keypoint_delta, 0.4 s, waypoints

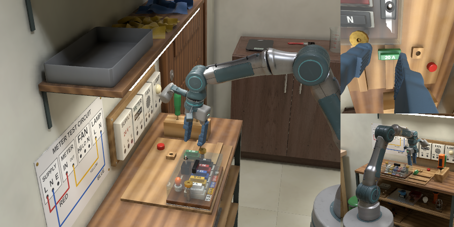R 38 857 1476, -15 99 8, -84 -16 51, 42. Base. Camera 984, -2 45 89, 100 4 0

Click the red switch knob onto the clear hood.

R471536532459494571448478477
